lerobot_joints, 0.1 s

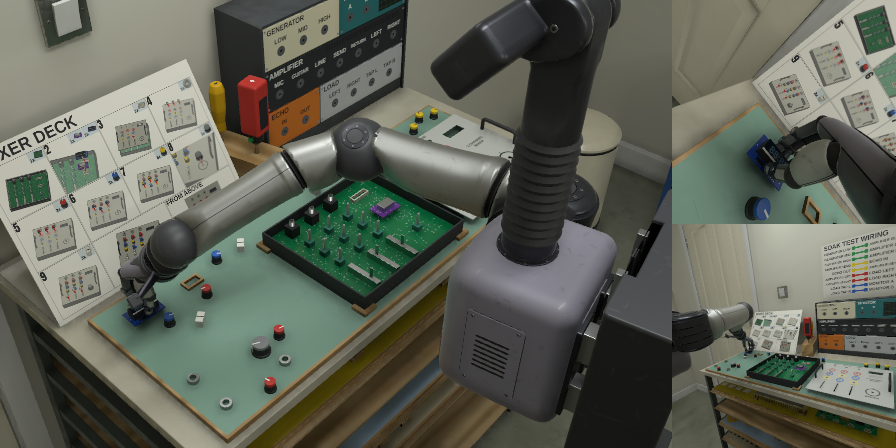R joints 97 -1 60 61 -109 -57 83, 621 86 34, 0 0 -100, 99 -13 0, 13, tips 13 27 105, 18 52 106, 4 52 105, -11 51 103. Torso joints 722. Base. Camera -140 700 970, 42 -65 -64, -84 -54 0
{"j1.pos": 96.5, "j2.pos": -1.1, "j3.pos": 60.3, "j4.pos": 61.5, "j5.pos": -108.9, "j6.pos": -56.8, "j7.pos": 83.4, "grip.pos": 16, "thumb_x.pos": 12.8, "thumb_y.pos": 26.8, "thumb_z.pos": 104.7, "index_x.pos": 17.7, "index_y.pos": 52.4, "index_z.pos": 106.0, "middle_x.pos": 3.6, "middle_y.pos": 52.5, "middle_z.pos": 104.9, "ring_x.pos": -10.8, "ring_y.pos": 51.4, "ring_z.pos": 102.5, "t1.pos": 722.0, "forward.pos": 0.0, "left.pos": 0.0, "turn_left.pos": 0.0}

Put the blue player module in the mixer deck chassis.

{"j1.pos": 96.7, "j2.pos": -0.9, "j3.pos": 60.3, "j4.pos": 61.7, "j5.pos": -108.8, "j6.pos": -56.9, "j7.pos": 83.3, "grip.pos": 0, "thumb_x.pos": 13.9, "thumb_y.pos": 45.8, "thumb_z.pos": 98.1, "index_x.pos": 16.7, "index_y.pos": 39.4, "index_z.pos": 101.9, "middle_x.pos": 3.7, "middle_y.pos": 48.7, "middle_z.pos": 103.7, "ring_x.pos": -9.9, "ring_y.pos": 48.0, "ring_z.pos": 101.6, "t1.pos": 721.9, "forward.pos": -0.2, "left.pos": -0.1, "turn_left.pos": 0.0}
